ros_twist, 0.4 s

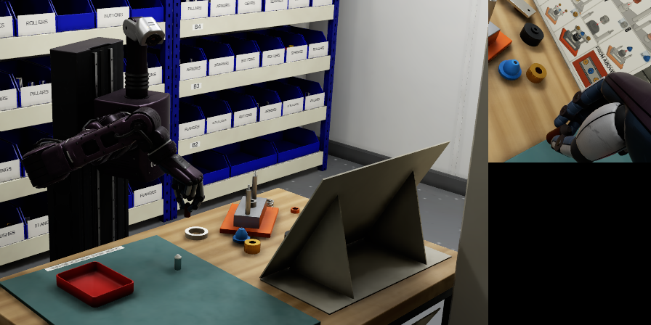R 422 -410 115, 0 0 -100, 99 16 0, 7, tips 13 29 104, 21 48 106, 5 48 105, -8 35 48, -18 34 44. Base. Camera 1176 -1876 759, -37 87 -31, 91 40 4

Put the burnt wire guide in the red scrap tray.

twist: {linear: {x: -0.023, y: -0.101, z: -0.018}, angular: {x: 0.01, y: 0.01, z: -0.23}}
gripper: {position: 0.000}
thumb: {thumb_x: 0.000, thumb_y: 0.000, thumb_z: 0.000}
index: {index_x: 0.000, index_y: 0.000, index_z: 0.000}
middle: {middle_x: 0.000, middle_y: 0.000, middle_z: 0.000}
ring: {ring_x: 0.000, ring_y: 0.000, ring_z: 0.000}
little: {little_x: 0.000, little_y: 0.000, little_z: 0.000}
cmd_vel: {linear: {x: 0.000, y: 0.000}, angular: {z: 0.000}}
